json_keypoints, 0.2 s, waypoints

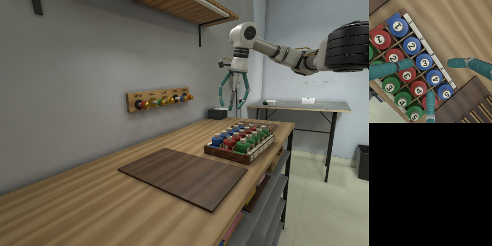R 129 -575 179, 10 -16 -98, -70 -71 5, 64, tips 0 -39 199, 34 19 199, -33 19 199. Base. Camera 691 25 303, -47 -85 -23, -87 49 -5
{"arm": {"points": [117.9, -555.2, 297.2, 158.8, -544.4, 177.2, 99.7, -604.7, 181.4], "thumb": [0.0, -39.0, 199.4], "index": [33.6, 19.1, 199.3], "middle": [-33.0, 19.1, 199.4]}, "base": [0.0, 0.0, 0.000]}

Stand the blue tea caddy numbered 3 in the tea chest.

{"arm": {"points": [118.1, -555.4, 317.0, 158.8, -544.4, 197.0, 99.7, -604.7, 201.1], "thumb": [0.0, -39.3, 199.4], "index": [34.0, 19.1, 199.3], "middle": [-33.3, 19.4, 199.5]}}
